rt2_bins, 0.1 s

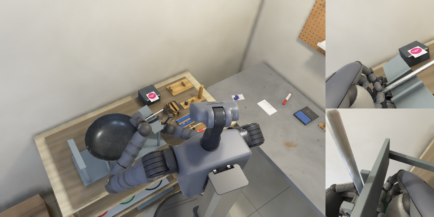R 499 203 174, -25 87 42, 95 30 -5, 0, tips 17 35 106, 19 54 108, 7 44 68, -10 41 60, -21 40 55. L 486 173 186, 30 -19 -94, -94 -25 -25, 0, tips 18 -36 107, 19 -54 108, 6 -44 65, -10 -42 57, -26 -54 108. Base. Camera -417 386 1478, 58 -22 -78, -33 -94 2

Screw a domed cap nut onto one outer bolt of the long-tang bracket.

0 127 129 128 128 128 128 254 128 128 128 128 128 128 128 128 128 128 128 128 128 128 128 128 128 128 128 128 128 254 128 128 128 128 128 128 128 128 128 128 128 128 128 128 128 128 128 128
